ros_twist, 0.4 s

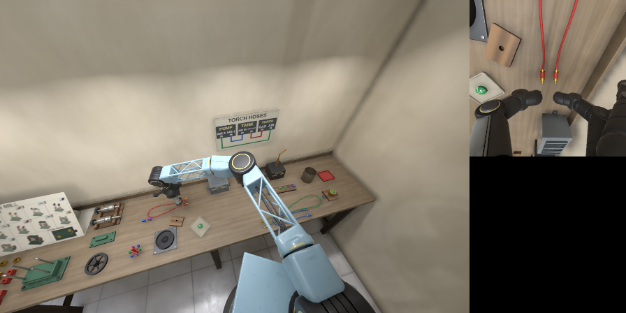R 447 721 908, 17 -8 -98, 77 64 9, 18, tips 0 -22 158, 30 125 157, 0 20 160, -30 125 157. Base. Head 15 45. Camera 19 226 1831, 68 19 -71, 27 -96 0

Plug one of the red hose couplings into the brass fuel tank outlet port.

twist: {linear: {x: -0.005, y: 0.003, z: -0.032}, angular: {x: 0.00, y: 0.00, z: -0.08}}
gripper: {position: 0.018}
thumb: {thumb_x: 0.000, thumb_y: 0.000, thumb_z: 0.000}
index: {index_x: 0.000, index_y: 0.000, index_z: 0.000}
middle: {middle_x: 0.000, middle_y: 0.000, middle_z: 0.000}
ring: {ring_x: 0.000, ring_y: 0.000, ring_z: 0.000}
cmd_vel: {linear: {x: 0.000, y: 0.000}, angular: {z: 0.000}}
head: {pan: 0.00, tilt: 0.00}
